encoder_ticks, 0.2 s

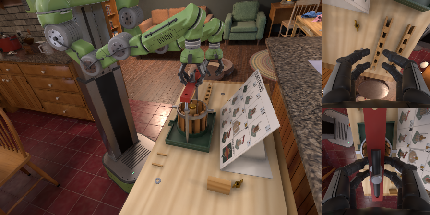R joints -28 39 63 11 117 150 126, 575 64 298, 0 -2 -100, 94 35 -1, 29, tips 18 -22 145, 18 23 146, -18 23 146, -18 -22 146. L joints 23 -1 84 29 57 -144 69, 514 380 194, 1 0 -100, -82 -57 -1, 28, tips 18 22 146, 18 -22 146, -18 -22 146, -18 22 146. Torso joints 718. Base. Camera 956 -526 668, -58 57 -58, 75 65 -11
1727,2496,2762,2173,3382,3756,3477,29,18,-22,145,18,23,146,-18,23,146,-18,-22,146,2311,2033,3002,2378,2699,414,2831,28,18,22,146,18,-22,146,-18,-22,146,-18,22,146,718,0,0,2048

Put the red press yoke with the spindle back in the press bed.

1730,2492,2755,2194,3372,3773,3461,15,18,5,133,18,-18,123,-18,-18,123,-18,18,123,2325,2032,3005,2373,2700,406,2829,28,19,22,146,18,-22,146,-18,-22,146,-18,22,146,718,0,0,2048
